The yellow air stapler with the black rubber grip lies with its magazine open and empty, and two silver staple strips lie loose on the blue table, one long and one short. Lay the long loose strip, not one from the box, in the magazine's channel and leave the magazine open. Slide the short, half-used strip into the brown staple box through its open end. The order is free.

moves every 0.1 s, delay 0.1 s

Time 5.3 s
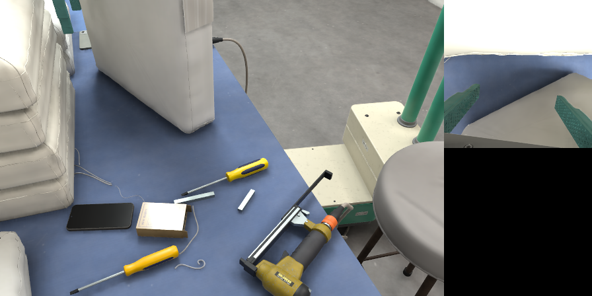C543 R396612501500600500488500599128e463543570

hold
R500500499
R500499496
R501499491501499500500
R502498485501498500500
R503497479502497500500
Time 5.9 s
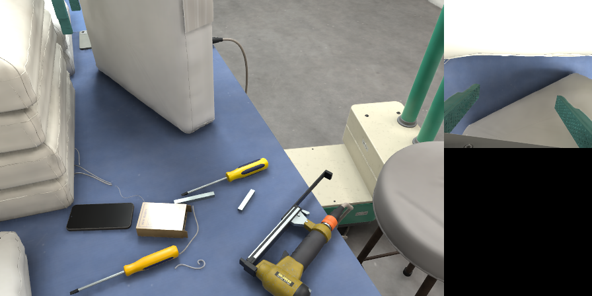C543 R396612499500600501488499599128e463543568

R504496474502497500500
R505496468502496501500
R506495464503495501500
R509494459503495501500e497494462
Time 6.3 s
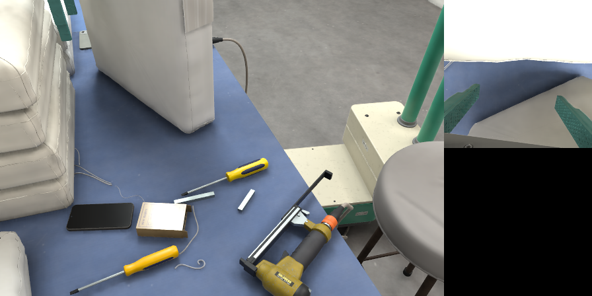C543 R398610487500600503483497598128e461543558

R512493454503495501500e499493459
R515491451503494501500e501495456
R518491448504493501500e503496453
R520490447504493501500e505496451
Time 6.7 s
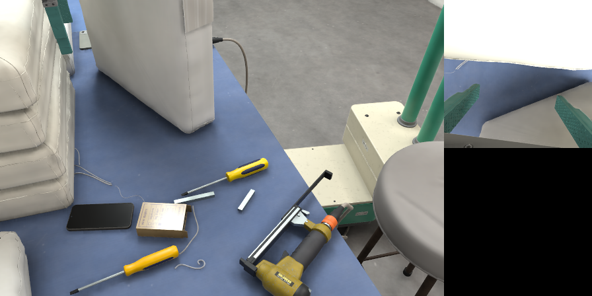C543 R403607467498600508474491596128e461540540

R524490444503493502500e508495450
R527490444503493502500e511495450
R531489445504493502500e514496449
R534488446504494502500e517496451
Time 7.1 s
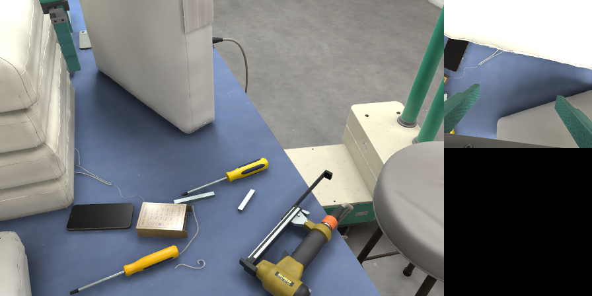C543 R414603443495599514464485592128e465538518

R536488447503494502500e519495453
R537489450503493502500e521495455
R538489453502493502500e523495458
R539489457502494502500
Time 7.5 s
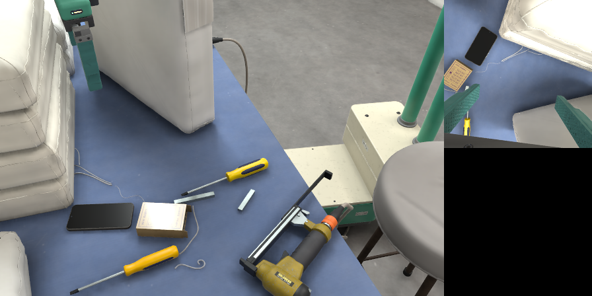C543 R430597419490598518456479587128e473536496

R539489461502495502500
R538489464502495501500
R535490468502495501500
R532492473501496502500
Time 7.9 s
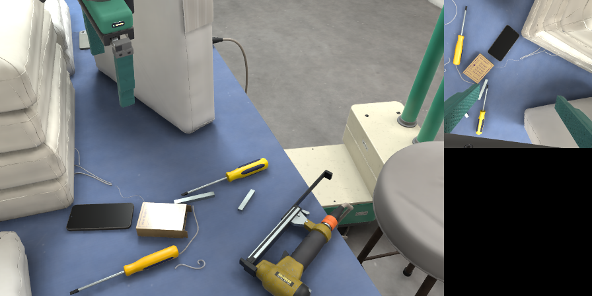C543 R447592401486597521449475582128e484535479

R529493477501496501500
R525493482501497501500
R521495485501498501500
R514496490500498501500
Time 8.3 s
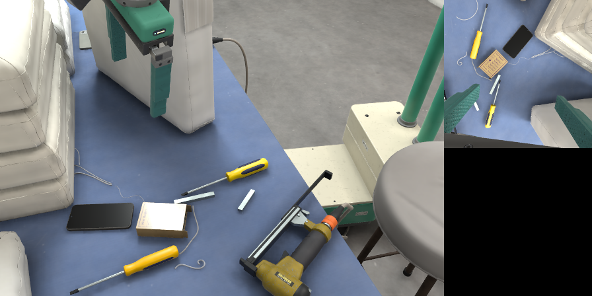C543 R461589391483596522445472579128e493534469

R509498494
R504499498
R502500499
hold
